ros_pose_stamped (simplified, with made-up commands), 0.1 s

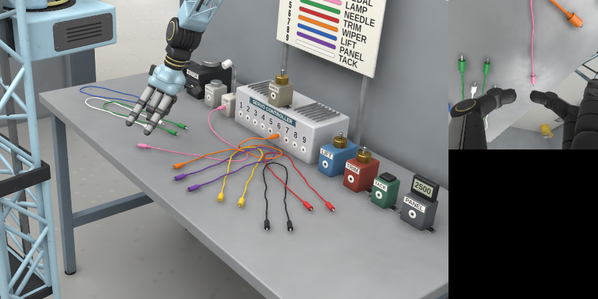R 524 169 88, -20 20 -96, -91 -39 11, 24, tips 0 -25 158, 30 123 159, 0 22 160, -30 122 159. Camera -596 -1159 866, 65 61 -45, 70 -72 4
pose: {position: {x: 0.5235, y: 0.1688, z: 0.0882}, orientation: {x: -0.823, y: 0.550, z: 0.141, w: 0.026}}
gripper: {position: 0.0235}
thumb: {thumb_x: 0.0000, thumb_y: -0.0246, thumb_z: 0.1582}
index: {index_x: 0.0303, index_y: 0.1227, index_z: 0.1589}
middle: {middle_x: 0.0000, middle_y: 0.0223, middle_z: 0.1604}
ring: {ring_x: -0.0303, ring_y: 0.1220, ring_z: 0.1595}

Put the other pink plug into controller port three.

pose: {position: {x: 0.4954, y: 0.1652, z: 0.0783}, orientation: {x: -0.888, y: 0.437, z: 0.142, w: 0.014}}
gripper: {position: 0.0232}
thumb: {thumb_x: 0.0000, thumb_y: -0.0244, thumb_z: 0.1582}
index: {index_x: 0.0303, index_y: 0.1255, index_z: 0.1564}
middle: {middle_x: 0.0000, middle_y: 0.0225, middle_z: 0.1605}
ring: {ring_x: -0.0303, ring_y: 0.1248, ring_z: 0.1567}
